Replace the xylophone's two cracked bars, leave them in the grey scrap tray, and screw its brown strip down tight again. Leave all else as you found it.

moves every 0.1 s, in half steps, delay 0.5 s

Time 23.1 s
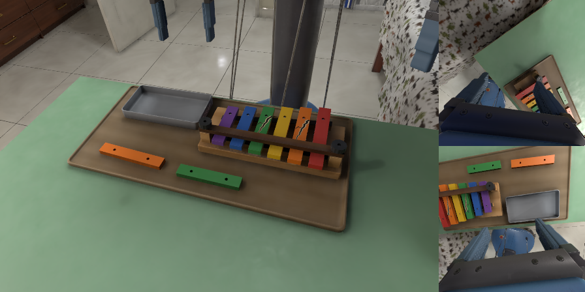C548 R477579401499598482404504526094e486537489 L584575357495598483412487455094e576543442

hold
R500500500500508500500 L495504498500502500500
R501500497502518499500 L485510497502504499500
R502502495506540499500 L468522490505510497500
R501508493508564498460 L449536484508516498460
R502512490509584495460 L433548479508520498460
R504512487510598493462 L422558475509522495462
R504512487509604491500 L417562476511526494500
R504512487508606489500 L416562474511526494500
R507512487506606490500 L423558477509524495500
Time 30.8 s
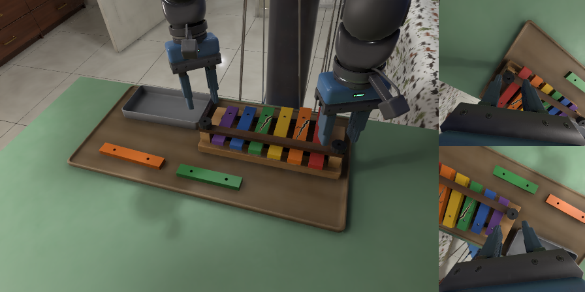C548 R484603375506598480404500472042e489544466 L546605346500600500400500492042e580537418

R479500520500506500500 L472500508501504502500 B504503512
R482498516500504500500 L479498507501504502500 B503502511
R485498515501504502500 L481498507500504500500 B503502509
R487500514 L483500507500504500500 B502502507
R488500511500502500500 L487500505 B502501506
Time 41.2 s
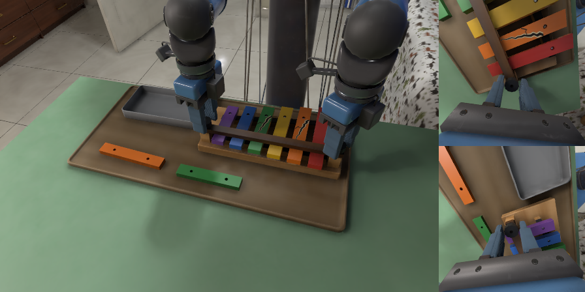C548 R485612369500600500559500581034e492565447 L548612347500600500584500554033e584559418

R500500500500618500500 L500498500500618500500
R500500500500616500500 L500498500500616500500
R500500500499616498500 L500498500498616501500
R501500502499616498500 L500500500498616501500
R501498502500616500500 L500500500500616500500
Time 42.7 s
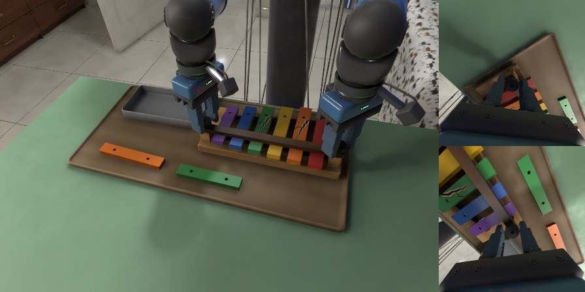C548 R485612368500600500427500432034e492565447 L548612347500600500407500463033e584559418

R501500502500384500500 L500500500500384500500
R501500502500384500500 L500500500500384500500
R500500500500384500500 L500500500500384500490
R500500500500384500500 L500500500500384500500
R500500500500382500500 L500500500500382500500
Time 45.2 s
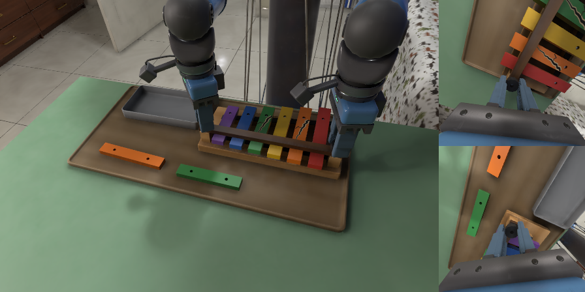C548 R484612369500600500460500592026e492565447 L548611347500600500496500600025e584559418

hold
hold
hold
R500500500500550500500 L500498500500550500500
R500500500500598500500 L500498500500600500500
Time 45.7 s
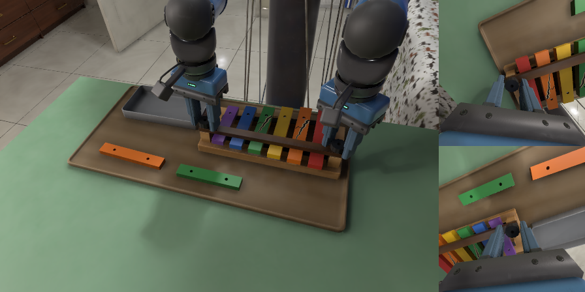C548 R485612369499600500412499548033e492565447 L548612347500600500435500576033e584559418

R500498500500614500500 L500500500500616500500
R500498500500616500500 L501500502500616500500
R500500500500618500500 L501500502500616500500
R500500500500618500500 L500500500500616500500
R500500500500616500500 L500500500500616500500
R500500500500616500500 L500498500500616500500
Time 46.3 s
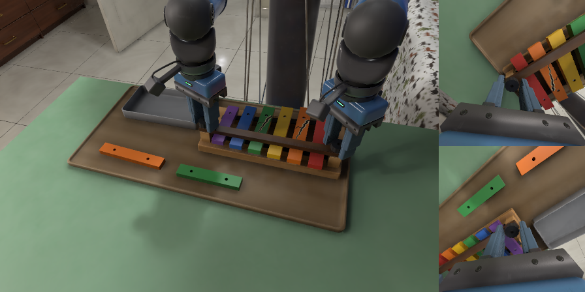C548 R485612369500600500435500576033e492565447 L548611346500600500467500594033e584559418

R500500500500616500500 L500498500500616500500
R500498500500616500500 L500500500500616500500
R501498502500616500500 L500500500500618500500
R501500502500616500500 L500500500500616500500
R500500500500616500500 L500500500500616500500
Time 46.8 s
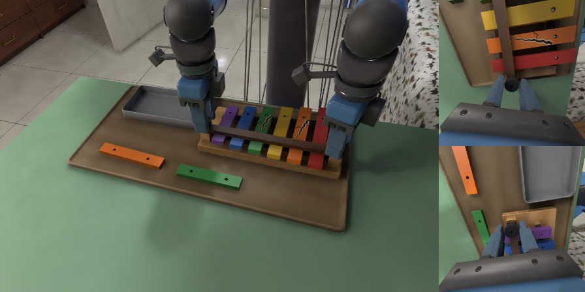C548 R485612369500600500539500592033e492565447 L548611347500600500570500572033e584559418

R500500500500618500500 L500500500500618500500
R500500500500618500500 L501498502500616500500
R500500500500616500500 L501498502500616500500
R500498500500616500500 L500500500500618500500
R500498500500616500500 L500500500498616501500
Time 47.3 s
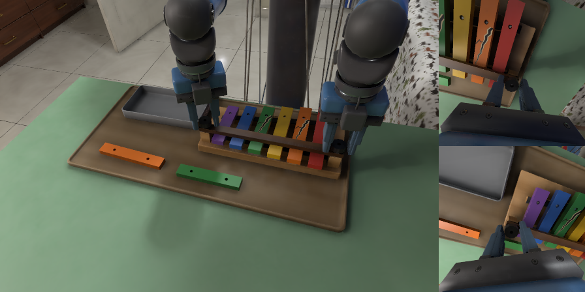C548 R485612369500600500600500506033e492565447 L548611346500600500595500469033e584559418

R500500500500618500500 L500500500498616501500
R501500502500616500500 L500500500499616498500
R501500502500616500500 L500498500499616498500
R500500500500616500500 L498498501500616500500
R500500500500616500500 L500500500500618500500
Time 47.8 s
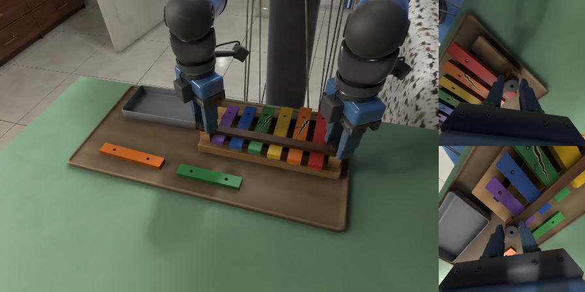C548 R485612369500600500549501413033e492565447 L548611347500600500514500401033e584559418

R500498500500612500485 L500500500500612500485
R500498500500584500500 L501500502500582500500
R500500500498542501500 L501500502500542500500
R500500500498474501500 L500500500500474500500
R501500502500414500500 L500498500500414500500
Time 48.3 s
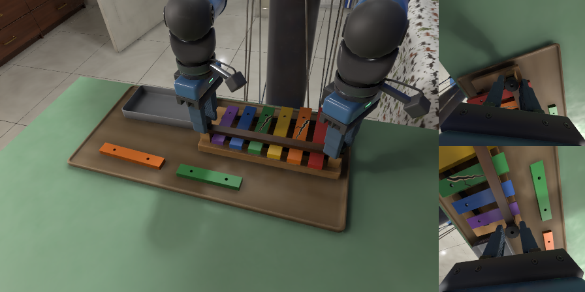C548 R485612369500600501443500417033e492565447 L548611347500600500418500443033e584559418

R501500502500388500500 L500498500500388500500
R500500500500382500500 L500498500500382500500
R500500500500382500500 L500498500500384500490
R500500500500384500500 L500498500500384500500
R500500500500384500500 L500498500500382500500
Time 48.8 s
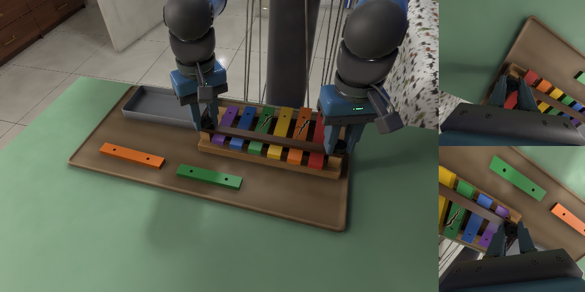C548 R485611368500600500411500455026e492565447 L548611347500600500400500490025e584559418

R500500500500382500500 L500498500500382500500
R500500500500384500500 L500498500500384500500
R500500500500384500500 L501498502500384500500
R500500500500384500500 L501498502500384500500
R500500500500382500500 L500498500500382500500
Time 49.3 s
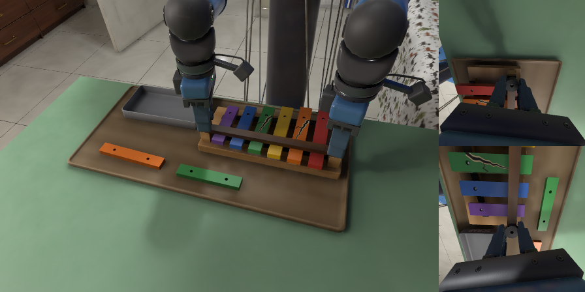C548 R485611369500600500499500400026e492565447 L548611347500600500463500407025e584559418

R500500500500382500500 L500498500500382500500
R500500500500384500500 L500498500500384500500
R502500499500384500500 L500498500500384500500
R502500499500384500500 L498498501500384500500
R502500499499382498500 L498498501500384500500
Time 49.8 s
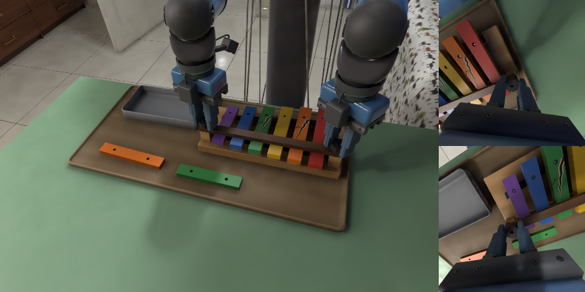C548 R485611369500600500589500455026e492565447 L548611347500600500567500426025e584559418

R502500499499382498500 L498498501500384500500
R502500499500384500500 L498498501500384500500
R502500499500384500500 L498498501500382500500
R502500499500384500500 L498498501500382500500
R503500501500382500500 L498498501500384500500
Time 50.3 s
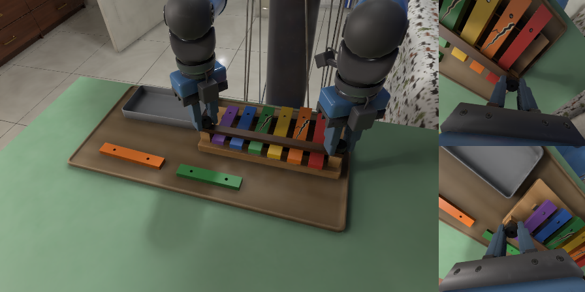C548 R484611369499600500580500560026e492565447 L548611347500600500596500527025e584559418

R503500501500382500500 L498498501500384500500
R503500501500390500510 L497498499500390500510
R503500501502418499507 L497498499500418500508
R503500501502450499500 L497498499500450500500
R501500502500476500500 L498498501500476500500
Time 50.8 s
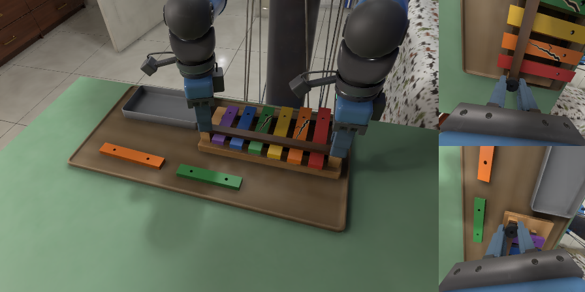C548 R484611369499600500482500598026e492565447 L548611347500600500518500598025e584559418

R501500502500492500500
hold
hold
hold
hold
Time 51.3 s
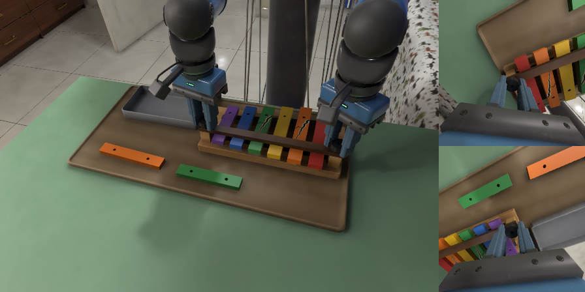C548 R485611368500600500414500551028e492565447 L548611347500600500438500578029e584559418

R500500500500550500500 L500500500500550500500
R500500500500600500500 L500500500500598500500
R500498500500616500500 L500500500500614500500
R500498500500616500500 L502500499500616500500
R500500500500616500500 L502500499500616500500
R500500500500616500500 L500500500500616500500
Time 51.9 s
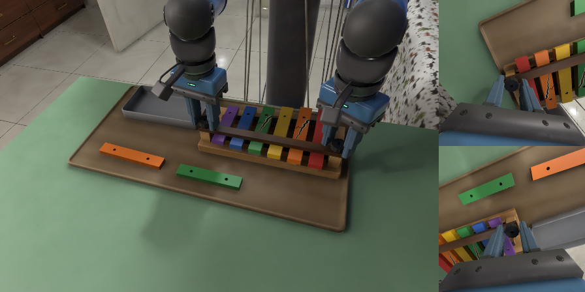C548 R485611369500600500415500552033e492565447 L548611347500600500439500579033e584559418

R501500502500616500500 L500500500500616500500
R501500502500616500500 L500498500500618500500
R500498500500616500500 L501498502500618500500
R500498500500616500500 L501500502500616500500
R500500500500618500500 L500500500500616500500
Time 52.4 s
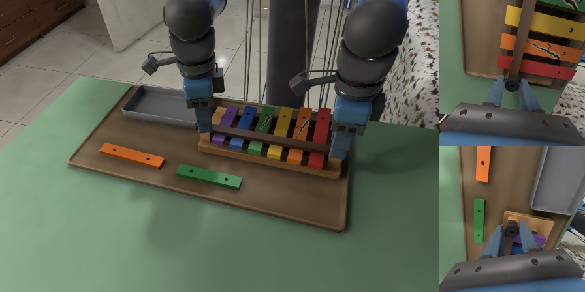C548 R485611368500600500507500600033e492565447 L548611346500600500542500591033e584559418

R500500500500618500500 L500500500500616500500
R500500500500616500500 L500498500500618500500
R500498500500616500500 L500500500500618500500
R500498500500616500500 L500500500500616500500
R500500500500616500500 L500500500499616498500
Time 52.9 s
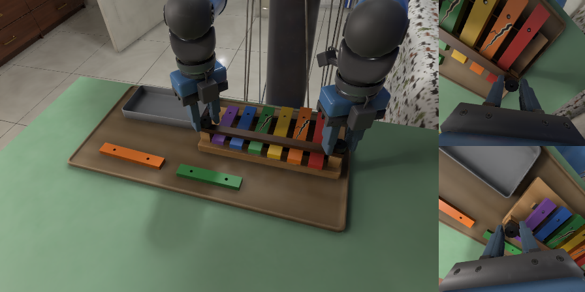C548 R485611369500600500593500538033e492565447 L548611347500600500600500502033e584559418

R500500500500618500500 L500498500499616498500
R500500500499616498500 L500498500500616500500
R501500502499616498500 L500498500500616500500
R501500502500616500500 L500500500500616500500
R500498500500616500500 L500500500500616500500
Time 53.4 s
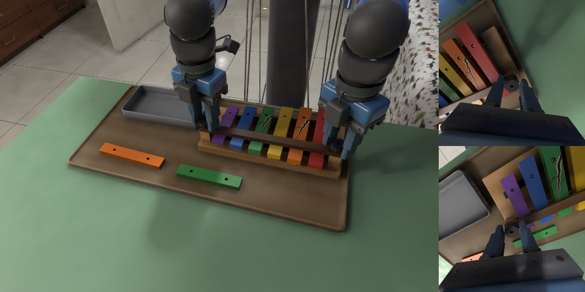C548 R485611368499600500575501434033e492565447 L548611347500600500546500411033e584559418

R500498500500616500500 L501500502500616500500
R500500500500616500500 L501500502500618500500
R500500500500612500485 L500500500500612500485
R500500500500584500500 L500498500498582501500
R500498500500542500500 L500498500498542501500
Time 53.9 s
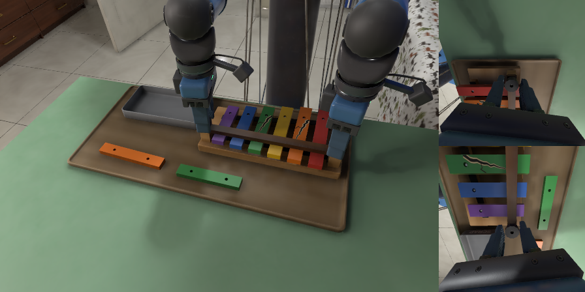C548 R485611369500600500474500403033e492565447 L548611346500600500441500419033e584559418

R500498500500474500500 L500500500500474500500
R500500500500414500500 L500500500500414500500
R500500500500388500500 L500500500500388500500
R500500500500382500500 L500500500500382500500
R500500500500382500500 L500500500500382500490
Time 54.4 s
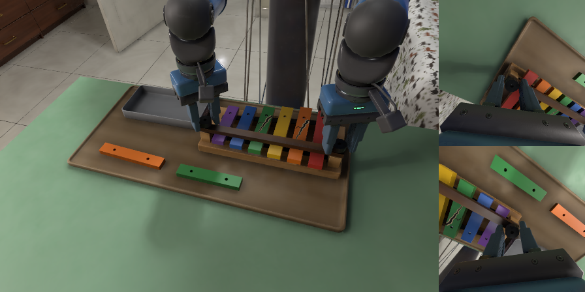C548 R485611368500600500407500463032e492565447 L548611347500600500400500499031e584559418

R500500500500384500500 L500500500501384502500
R500498500500384500500 L500500500501384502500
R500498500500384500500 L500500500500384500500
R500498500500384500500 L500500500500384500500
R500498500500384500500 L500500500501384502500
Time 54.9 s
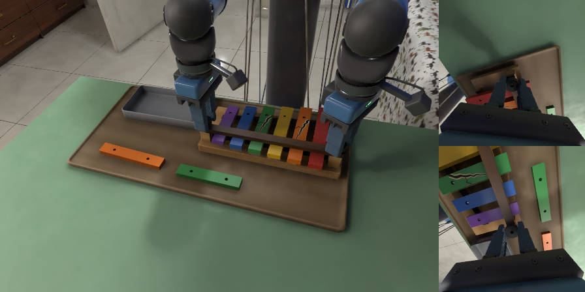C548 R485611369500600500467500406026e492565447 L548611347500600499435500424026e584559418

R500498500500382500500 L500500500501382502500
R500500500500382500500 L500500500500382500500
R500500500500384500500 L500500500500384500500
R500498500500384500500 L500500500501384502500
R500498500500384500500 L500500500501384502500
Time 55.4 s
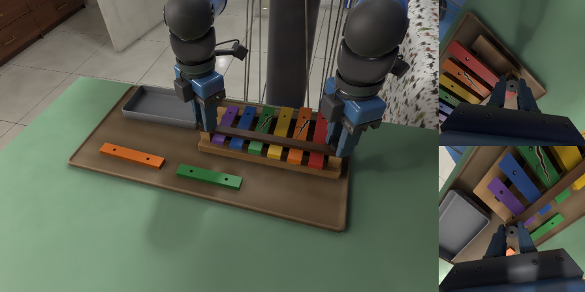C548 R485611369500600500569500428026e492565447 L548611347500600500539500408026e584559418

R502498499500382500500 L500500500500382500500
R502498499500382500500 L500500500500382500500
R502500499500384500500 L500500500499384503500
R502500499500384500500 L500500500498384501500
R502498499500382500490 L500500500500382500500
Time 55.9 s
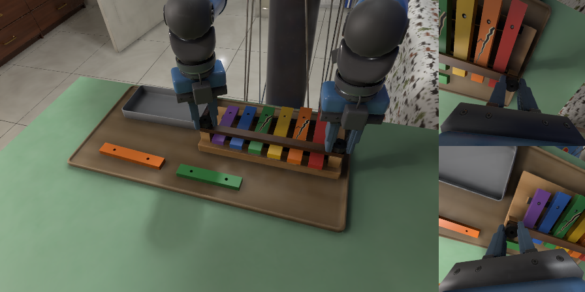C548 R485611369500600500595500530026e492565447 L548611347500600500600500494026e584559418

R502498499500382500500 L500500500501384502500
R502498499500384500500 L500500500500384500500
R502500499500384500500 L500500500500382500500
R500500500500390500510 L500500500500390500510
R501500502500418500507 L500500500500418500507
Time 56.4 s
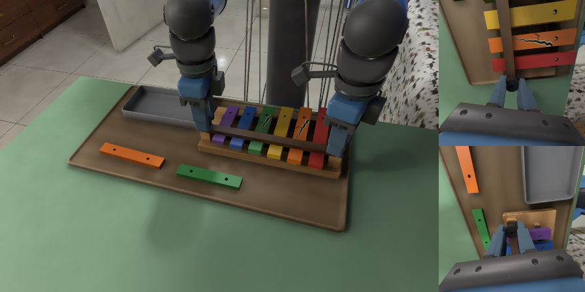C548 R484611369499600500514500599026e492565447 L548611347500600500549500587026e584559418

R501500502500450500500 L500500500500450500500
R501500502500476500500 L500500500500476500500
R500498500500492500500
R500498500
hold
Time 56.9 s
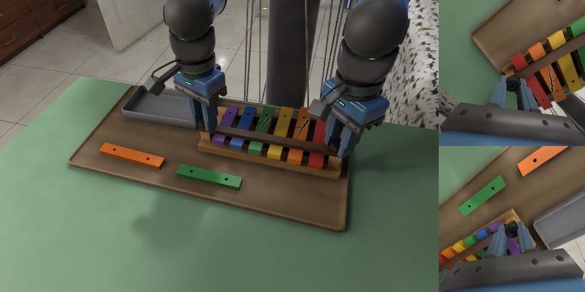C548 R485611369500600500421500561026e492565447 L548611347500600500448500586028e584559418

hold
hold
R500500500500550500500 L500498500500550500500
R500500500500600500500 L501498502498598501500
R500498500500614500500 L501500502498614501500
R500498500500616500500 L500500500500616500500
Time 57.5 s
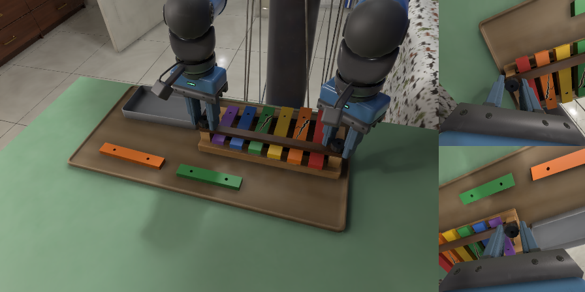C548 R485611369500600500412500547033e492565447 L548611347500600500435500576033e584559418

R500500500500616500500 L500500500500616500500
R500500500500616500500 L500500500500616500500
R501500502500616500500 L500500500500616500500
R501500502500618500500 L500498500500618500500
R500498500500616500500 L500498500499618498500
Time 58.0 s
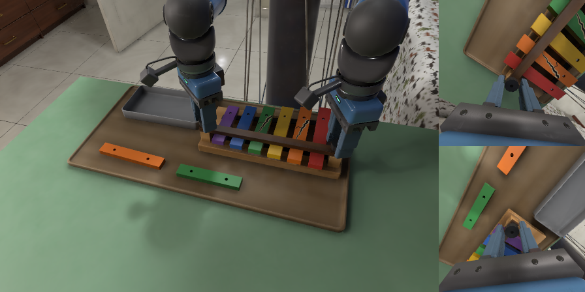C548 R485611369500600500463500593033e492565447 L548611347500600499499500600033e584559418

R500498500500616500500 L500500500499616498500
R500500500500618500500 L500500500500616500500
R500500500499616498500 L500500500500616500500
R500500500499616498500 L500498500500616500500
R500500500502616499500 L501498502500616500500
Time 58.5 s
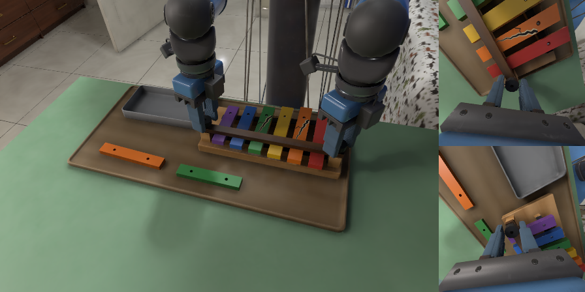C548 R485611369499600500567500574033e492565448 L548611347500600500590500545033e584559418

R500498500502616499500 L501500502500616500500
R500498500500616500500 L500500500500618500500
R501500502500618500500 L500500500500618500500
R501500502500618500500 L500500500500616500500
R500500500500616500500 L500500500500616500500
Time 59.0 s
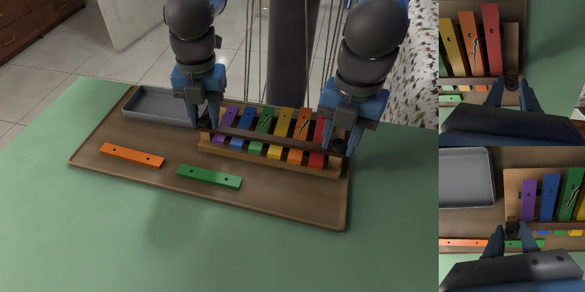C548 R485611369500600500596500472033e492565447 L548611346500600500580500440033e584559418

R500500500500616500500 L500498500498616501500
R500500500500616500500 L500498500498616501500
R500498500500616500500 L500500500499616498500
R500498500500618500500 L500500500499618498500
R500500500500612500485 L501500502500612500485
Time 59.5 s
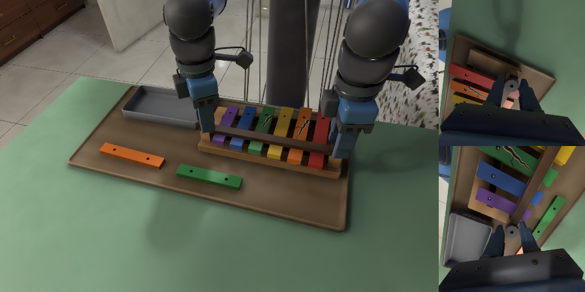C548 R485611369500600500517500402033e492565447 L548611347500600500481500402033e584559418

R500500500500582500500 L501500502500582500500
R501500502500542500500 L500498500500542500500
R500498500500474500500 L500498500500474500500
R500498500500412500500 L500500500500414500500
R500498500500388500500 L500498500500388500500
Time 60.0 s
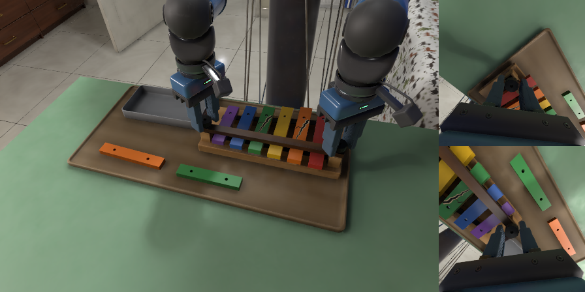C548 R485611368500600500420500440033e492565447 L548611346500600500404500473033e584559418

R500498500500384500490 L500500500500382500500
R500498500498384501500 L500500500500382500500
R500498500498384501500 L500498500500384500500
R500498500500384500500 L500498500500384500500
R500498500500382500500 L500498500500384500500
